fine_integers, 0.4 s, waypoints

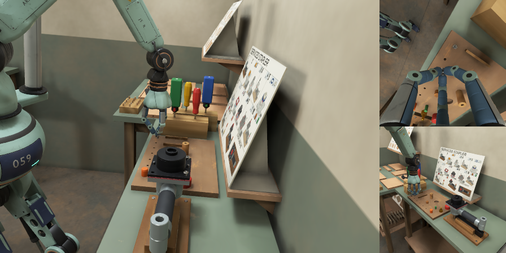R 357 289 70, -1 0 -100, 95 32 -1, 5, tips 0 -10 146, 10 5 146, -10 5 146. Base. Camera 747 -571 466, -28 89 -37, 94 33 8
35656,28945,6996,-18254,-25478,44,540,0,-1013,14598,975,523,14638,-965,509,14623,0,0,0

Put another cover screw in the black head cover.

40707,17417,14227,-14929,-27541,95,0,0,-192,14189,-233,-162,13937,228,-174,13913,-11,5,0
